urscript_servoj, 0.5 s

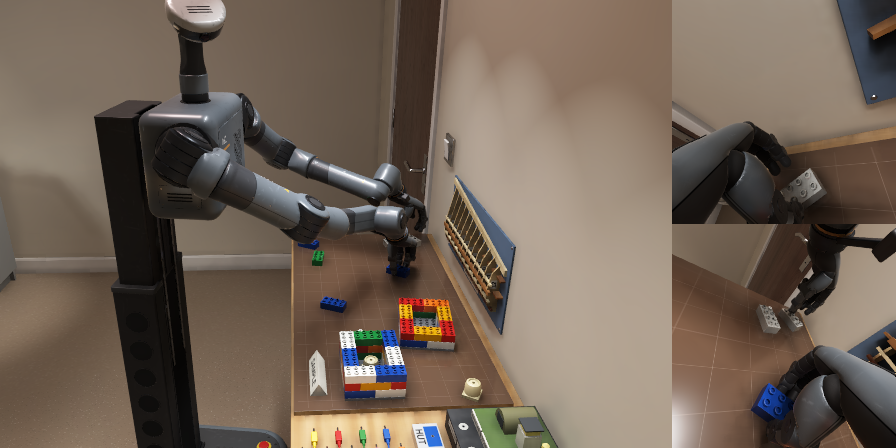R joints 61 -3 -78 52 56 -37 8, 550 232 31, 0 -1 -100, 45 89 -1, 28, tips 17 23 124, 25 67 125, 6 68 125, -13 40 66. L joints 15 54 -30 88 19 -62 73, 599 447 65, 1 -1 -100, -77 -64 0, 42, tips 16 -17 123, 26 -76 125, 6 -76 125, -13 -40 66. Torso joints 785. Base. Camera 477 -1283 825, -7 91 -40, 100 8 2
servoj([1.0579, -0.0485, -1.3683, 0.9114, 0.9729, -0.6464, 0.1483]) # right
rq_move(180) # right
set_thumb([0.017, 0.023, 0.124]) # right
set_index([0.025, 0.067, 0.125]) # right
set_middle([0.006, 0.068, 0.125]) # right
set_ring([-0.013, 0.040, 0.066]) # right
servoj([0.2617, 0.9344, -0.5302, 1.5344, 0.3334, -1.0819, 1.2712]) # left
rq_move(143) # left
set_thumb([0.016, -0.017, 0.123]) # left
set_index([0.026, -0.076, 0.125]) # left
set_middle([0.006, -0.076, 0.125]) # left
set_ring([-0.013, -0.040, 0.066]) # left
set_torso([0.785])
set_base([0.000, 0.000, 0.0000])

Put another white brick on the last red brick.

servoj([1.1532, 0.0441, -1.3603, 0.9495, 1.2070, -0.6648, -0.0382]) # right
rq_move(220) # right
set_thumb([0.018, 0.031, 0.122]) # right
set_index([0.025, 0.063, 0.124]) # right
set_middle([0.006, 0.064, 0.124]) # right
set_ring([-0.013, 0.040, 0.060]) # right
servoj([0.2628, 0.9312, -0.5329, 1.5295, 0.3304, -1.0793, 1.2723]) # left
rq_move(144) # left
set_thumb([0.017, -0.017, 0.123]) # left
set_index([0.026, -0.075, 0.124]) # left
set_middle([0.006, -0.077, 0.125]) # left
set_torso([0.787])
set_base([0.000, 0.000, 0.0001])
